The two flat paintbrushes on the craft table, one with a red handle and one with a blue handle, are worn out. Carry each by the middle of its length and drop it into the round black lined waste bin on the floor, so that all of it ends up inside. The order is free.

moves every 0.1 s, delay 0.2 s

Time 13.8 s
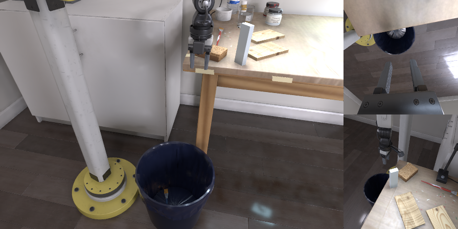C539 R522584417503600500597497474034

R520477545502500500500
R520485548
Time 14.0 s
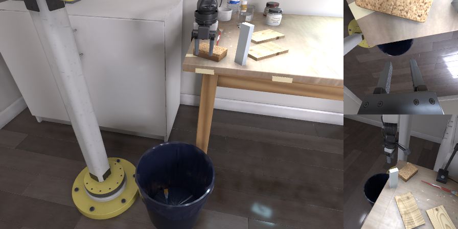C539 R526577426503600500597497474034

R520492550502500500500
R519498551
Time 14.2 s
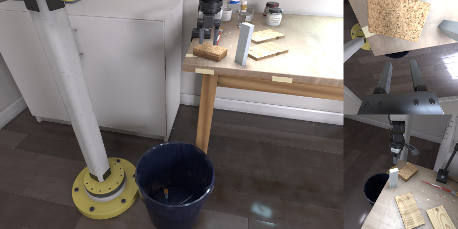C539 R530573433503600501596497474034

R519503552502499500500
R519507551502499501500
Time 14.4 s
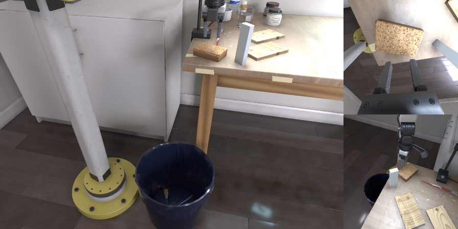C539 R534571444503600502596497474034

R519510550502500501500
R516510544502500500500
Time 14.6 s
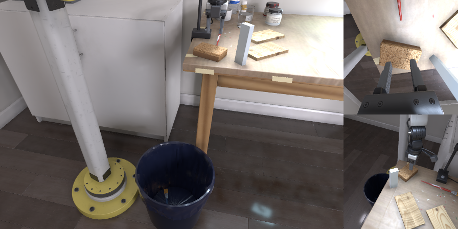C539 R539572458503600504597498475034

R513509536502500500500
R510507525
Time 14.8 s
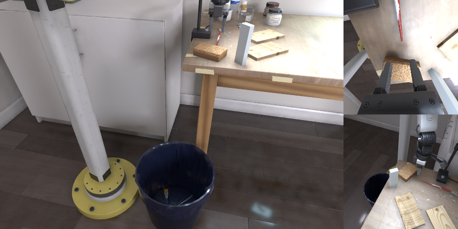C539 R543574468502600505597499474034

R506505516501500500500
R503502507
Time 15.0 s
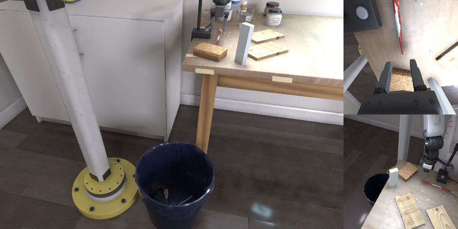C539 R545575474502600506597499474034

R501501502
hold
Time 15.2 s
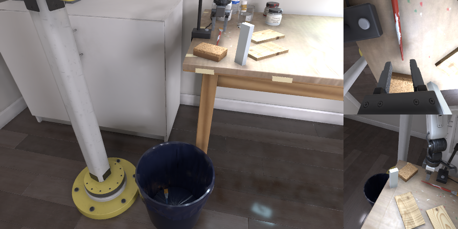C539 R546577478502600506597500474034

hold
R502501505
R504503512
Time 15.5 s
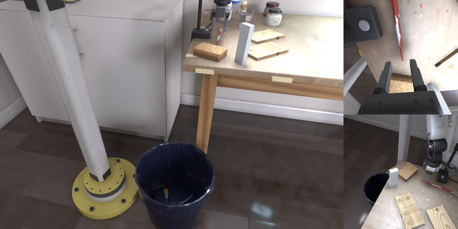C539 R546577478502600507597500474034

R506508523
R508512531
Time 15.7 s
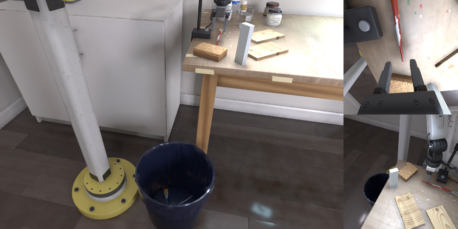C539 R547577479502600507597500474034

R509516533
R508518530
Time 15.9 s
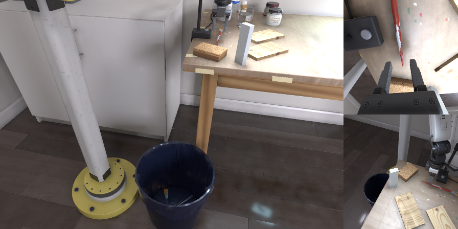C539 R548578483502600507597500474034

R506519521
R504518513
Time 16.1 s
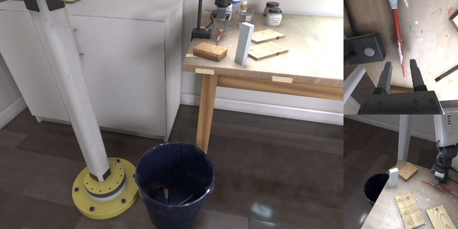C539 R550582490502600506597500474034

R502514507
R501510503
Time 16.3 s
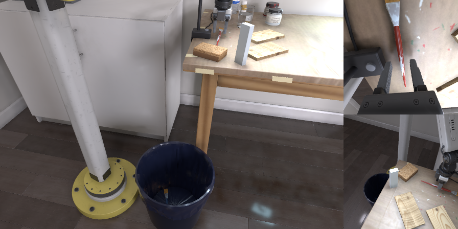C539 R551586495502600506597500474034

hold
hold
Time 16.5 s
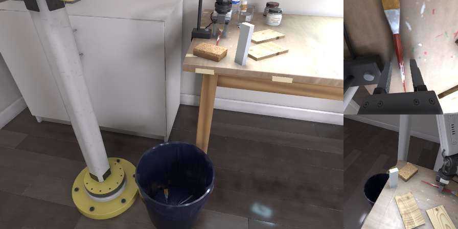C539 R552589497502600506597500474034

hold
R500500500500500500466
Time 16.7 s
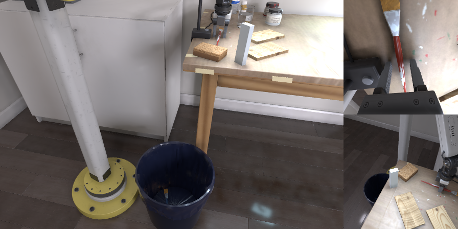C539 R552590497502600506597500474034

hold
hold
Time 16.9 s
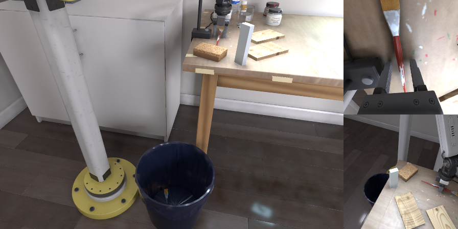C539 R552590497502600507597500474034

hold
R500496500
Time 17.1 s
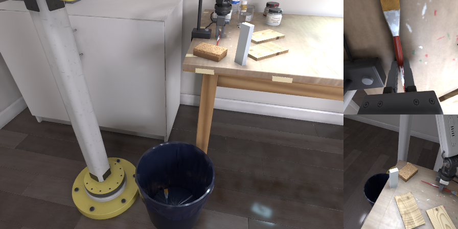C539 R552590497502600507597500474010

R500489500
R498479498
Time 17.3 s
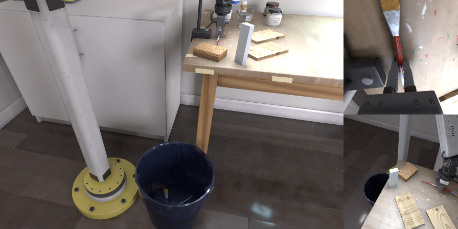C539 R552590497502600507597500474010

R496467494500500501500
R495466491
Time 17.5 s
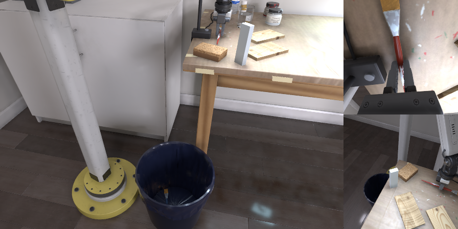C539 R552587497502600506597500474010

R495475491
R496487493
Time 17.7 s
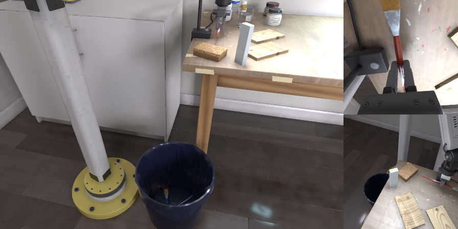C539 R551579496502600507597500474011

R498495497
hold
